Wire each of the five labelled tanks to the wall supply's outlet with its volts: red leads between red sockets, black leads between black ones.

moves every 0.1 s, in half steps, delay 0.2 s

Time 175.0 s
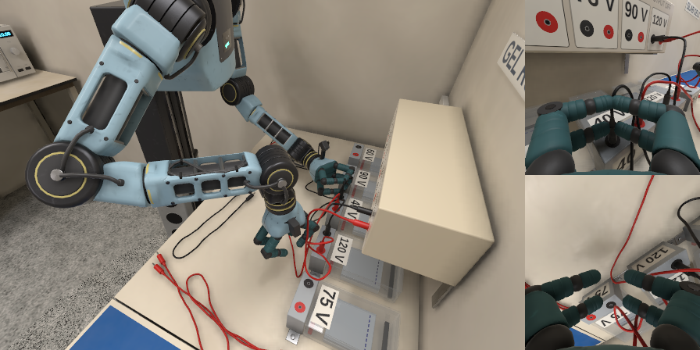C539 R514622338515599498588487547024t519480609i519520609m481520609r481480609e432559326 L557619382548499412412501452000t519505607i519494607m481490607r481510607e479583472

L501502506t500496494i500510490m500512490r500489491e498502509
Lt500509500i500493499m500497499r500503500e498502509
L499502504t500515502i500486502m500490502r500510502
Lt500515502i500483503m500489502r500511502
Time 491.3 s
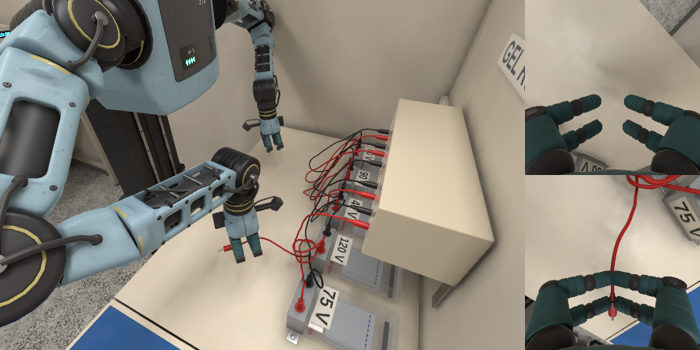C539 R489623339500600500533500405000t519495606i519504606m481509607r481491607e442550282 L509630448512599495481507598024t519520609i519480609m481480609r481521609e498536516

R514486518500490500500
R534474538500476500500
R558458560501458498500
R568450577503442500500
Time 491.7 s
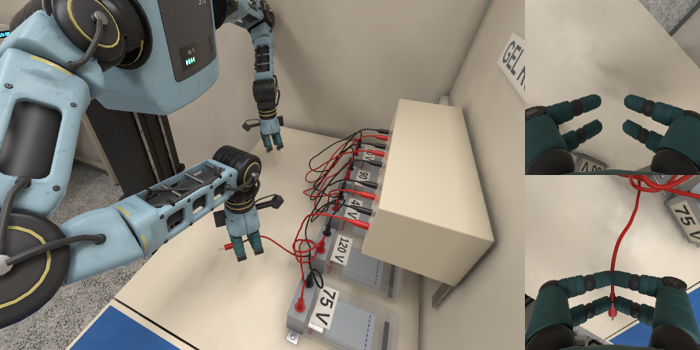C539 R489623340500600500534500406000t519495606i519504606m481509607r481491607e442550282 L509630448512599495481507598024t519520609i519480609m481480609r481521609e498536516

R569446585503430500500
R565446587501422498500
R554448582502416497500
R549450576502414497500e594498547
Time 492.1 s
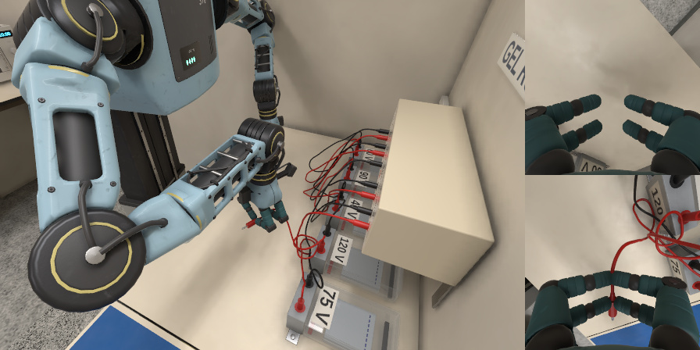C539 R500615351500600501560501420000t519495606i519504606m481509607r481491607e456557289 L509630448512599495481507598024t519520609i519480609m481480609r481521609e498536516

R542452568502412497500e587488544
R539456561501412498500e581480542
R537458554501410498500
R538458550501408498500
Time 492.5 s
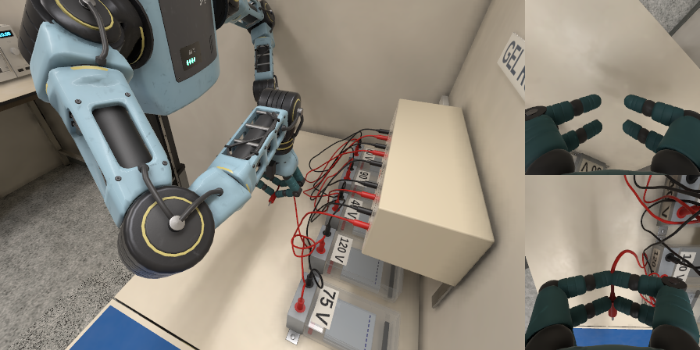C539 R510605366501600502594500466000t519495606i519504606m481509607r481491607e472558297 L509630448512599495481507598024t519520609i519480609m481480609r481521609e498536516

R537460544501408498500
R540462537500408497500
R545466530500408497500
R552470523500408497500
